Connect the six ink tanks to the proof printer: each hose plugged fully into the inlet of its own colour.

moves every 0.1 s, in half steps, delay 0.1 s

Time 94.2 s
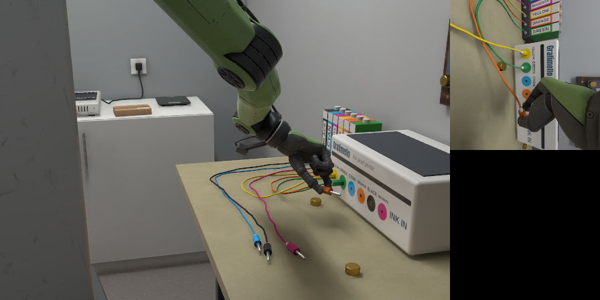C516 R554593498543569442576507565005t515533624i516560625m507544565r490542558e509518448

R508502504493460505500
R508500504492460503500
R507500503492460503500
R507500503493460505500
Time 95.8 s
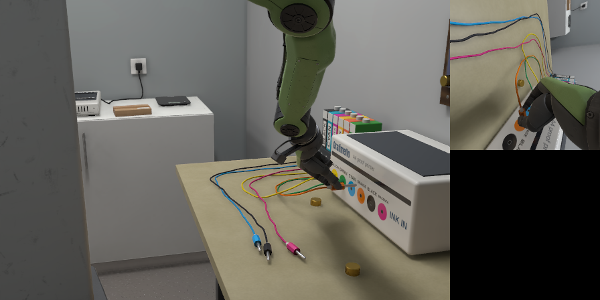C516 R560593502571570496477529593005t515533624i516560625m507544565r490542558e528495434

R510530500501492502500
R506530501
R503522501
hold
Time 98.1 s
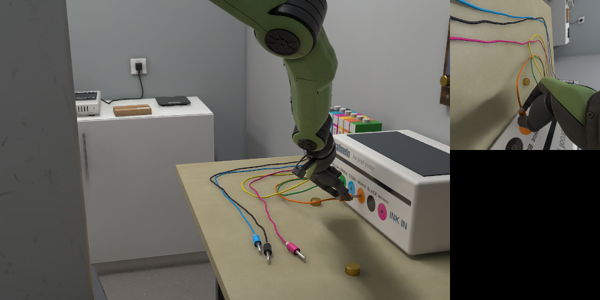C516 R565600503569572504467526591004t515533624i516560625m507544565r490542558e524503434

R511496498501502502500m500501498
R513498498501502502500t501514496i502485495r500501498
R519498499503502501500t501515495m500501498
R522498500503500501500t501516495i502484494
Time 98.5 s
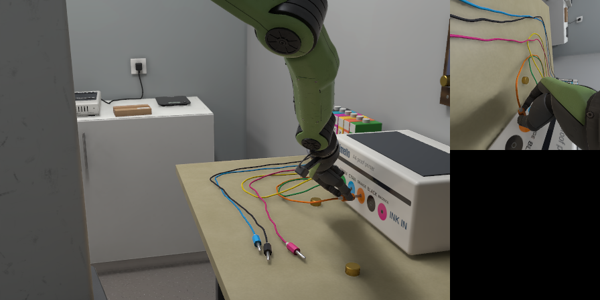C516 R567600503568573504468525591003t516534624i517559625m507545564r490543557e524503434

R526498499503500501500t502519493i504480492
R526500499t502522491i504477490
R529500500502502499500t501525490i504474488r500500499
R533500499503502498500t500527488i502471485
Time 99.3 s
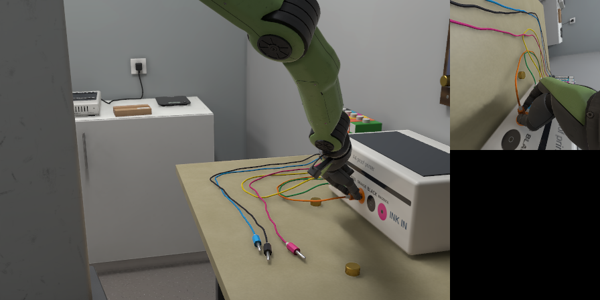C516 R572599504567574508467520592002t518536624i517559625m507545563r490543555e523505436

R506502498498502497500
R499502498
R499502498
R497500499499500498500
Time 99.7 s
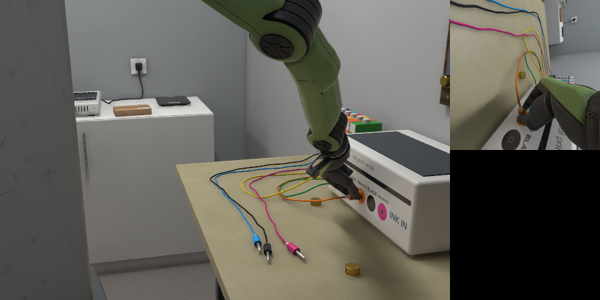C516 R571599504567573507468521592002t517535624i516559625m507545563r490543555e523505436

hold
R499500498
R497500499t503527487i505472486
Rt502520492i504479491m500500499r500501500
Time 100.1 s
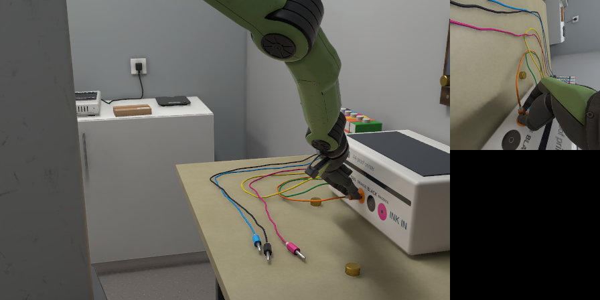C516 R571599504568573506468522592002t516535624i516559625m507545563r490543555e523505435

Rt501514495i502485494
Rt500505499i499495499m499500500r499500500
R499502498t499500500i497500500m500500501r500499500
R500500500t500498500i499502500
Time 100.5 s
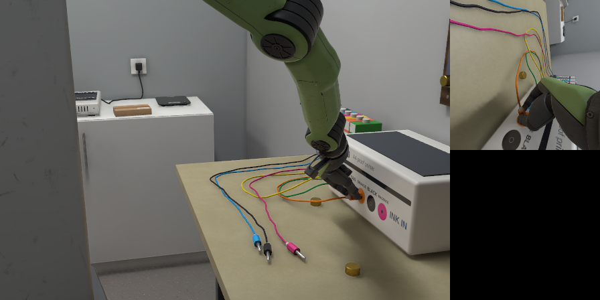C516 R571600504568573506468522592004t516534624i516561626m506545562r490543555e523505436

Rt501497499i500503499
R499500498t500496499i499503499
R496498498t500492500i499507500m500498503r500499505
R492488498498498501500t499494501i499505500m500499503r500497506
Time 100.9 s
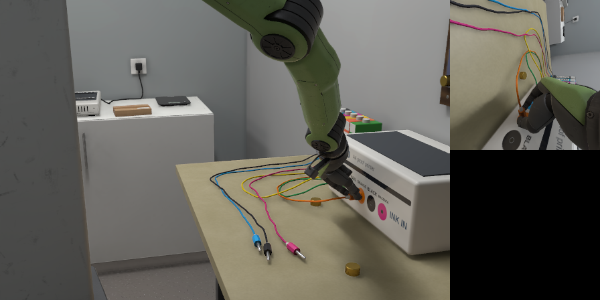C516 R571600504568573506468522592009t516531623i516564625m507545563r490543556e523505436

R489478498497498502500m500499507r500497507
R482470498496502501500m499500506r500499506
R474468494494508502500m500500503
R467474491497518502500m500500502r500501503
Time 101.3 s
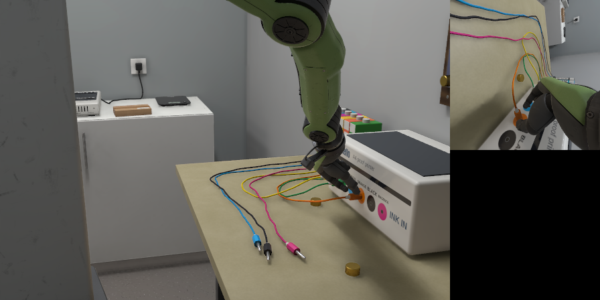C516 R568595503567574504468524592016t515525624i515568625m506544570r490540564e526499435

R465482488500528500500m500500502
R467492484504536499500r500500501
R471496479508538497500m500500502
R473500475508540497500m500500502
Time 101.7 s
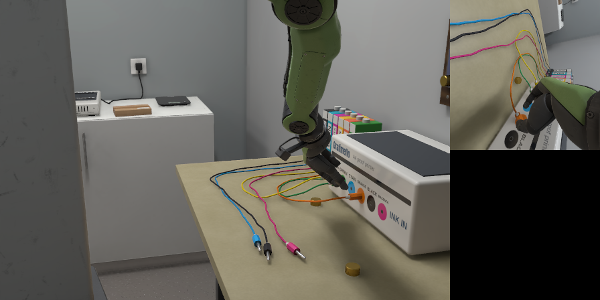C516 R561592500567574491487523597016t515525624i515569625m506543572r490540566e530493435

R472502470508540497500m500500502
R472504466509540499500
R471504464509540499500
R471504464511540498500
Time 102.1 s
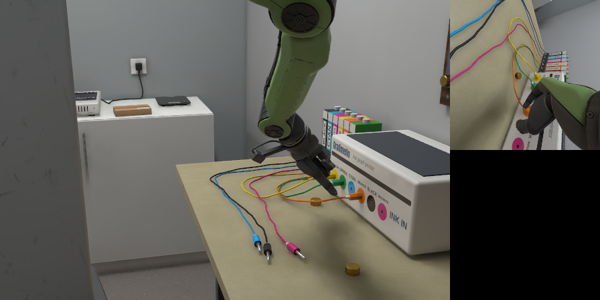C516 R556592494563574477515517597016t515525624i515569625m507543574r490540566e529496433

R470504463509540496500
R468504461509540496500
R468504461509540496500
R467506459509540496500
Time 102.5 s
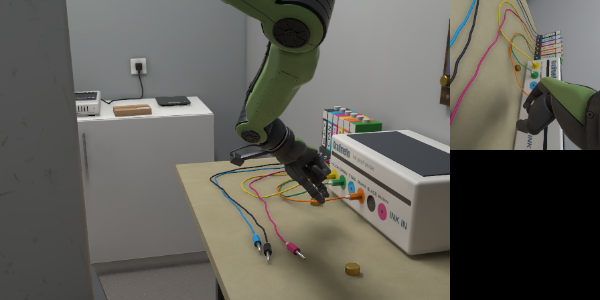C516 R549593485556575465543510590016t515525624i515569625m507543574r490540566e526501430

R467508459509540496500
R466510458511540498500
R466512461511540498500
R466514458508540497500
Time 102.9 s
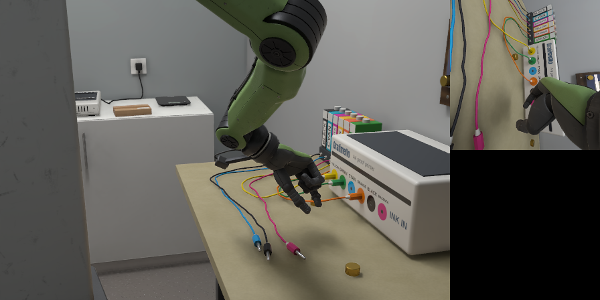C516 R542595477546577456567503575016t515525624i515569625m507543574r490540566e523507426

R464518459508538497500
R466522461508536497500
R469526465507532500500
R480524475504522499500
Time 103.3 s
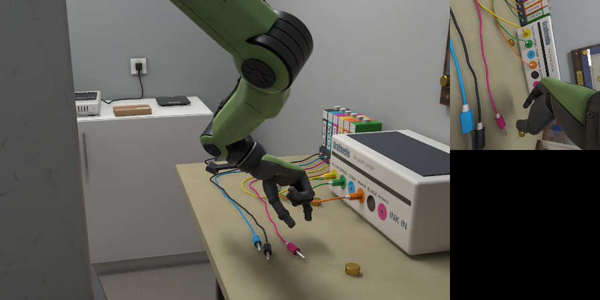C516 R535599468535579450584498554016t515525624i515569625m507543574r490540566e517514423

R490518485503512501500
R495510493501506502500
R496506498
hold
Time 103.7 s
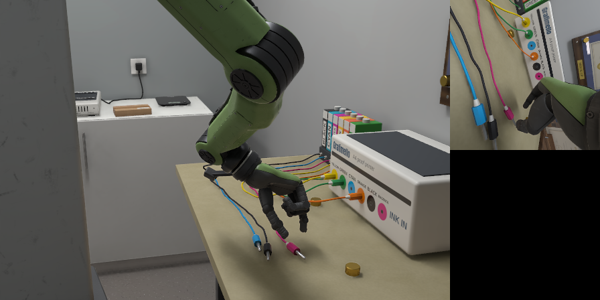C516 R533602465530580448588497547016t515525624i515569625m507543574r490540566e514518422

hold
hold
R501506502t500502500
R501514504499502503500t500506499i501495499m500500499r500500499
R500526507501504504500t500501500i501500500m500500501r500499500
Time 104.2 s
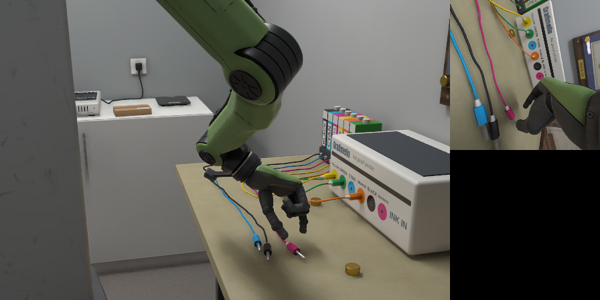C516 R533603466529580448588498547015t515526624i515569625m507543574r490540566e513518422

R500534507499504506500t500505499i501495499m500500499r500500499
R499534506500502507500t500499501i500500501m500500501r500500501
R499528503t500502500i500499500r500501500
R500518500502502503500t500506499i500496499m500500498r500500498
